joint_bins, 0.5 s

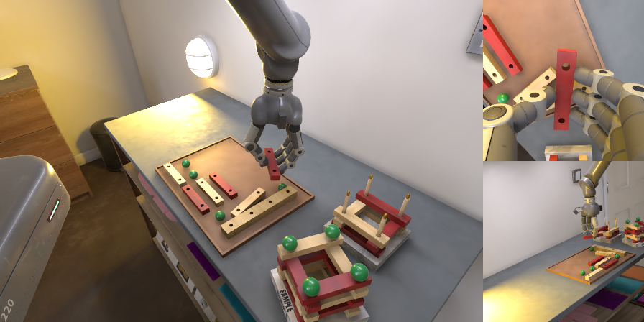R joints -43 47 -11 94 2 51 16, 526 337 120, -7 1 -100, 99 -11 -7, 17, tips 0 -21 175, 30 20 178, 0 20 178, -30 19 178. Torso joints 847. Base. Camera 366 -195 531, 12 79 -60, 98 -20 -6

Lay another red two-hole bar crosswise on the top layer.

158 133 104 100 146 170 154 4 128 128 128 128 128 128 128 128 128 128 128 128 128 128 128 128
